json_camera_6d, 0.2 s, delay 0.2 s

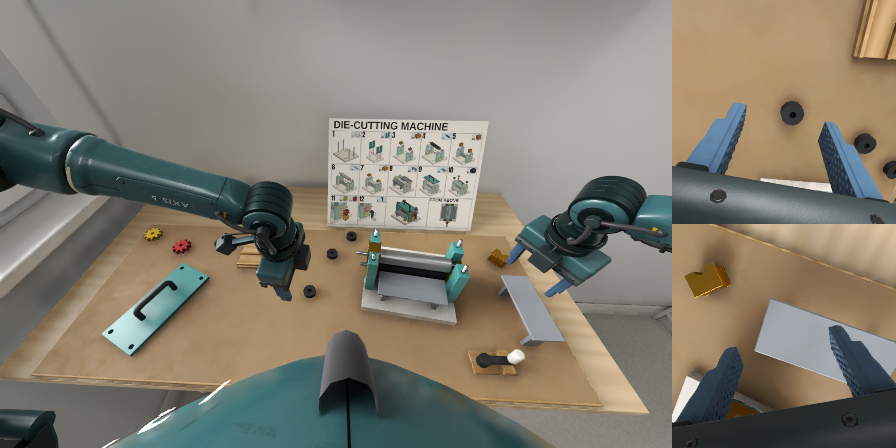R 391 100 500, 14 60 79, 48 65 -59, 73. L -90 110 503, 1 62 79, 18 -77 61, 62. Base. Camera 539, 0 -71 -71
{"right": {"position": [0.391, 0.100, 0.500], "rotation": [0.863, -0.464, 0.198, 0.484, 0.649, -0.587], "gripper": 0.073}, "left": {"position": [-0.090, 0.110, 0.503], "rotation": [-0.983, -0.138, 0.120, 0.182, -0.773, 0.607], "gripper": 0.062}, "base": [0.000, 0.000, 0.000]}

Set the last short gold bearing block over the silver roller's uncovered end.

{"right": {"position": [0.392, 0.080, 0.516], "rotation": [0.968, -0.057, -0.243, -0.081, 0.848, -0.524], "gripper": 0.073}, "left": {"position": [-0.089, 0.110, 0.502], "rotation": [-0.983, -0.140, 0.117, 0.183, -0.772, 0.608], "gripper": 0.062}, "base": [0.000, 0.000, 0.000]}
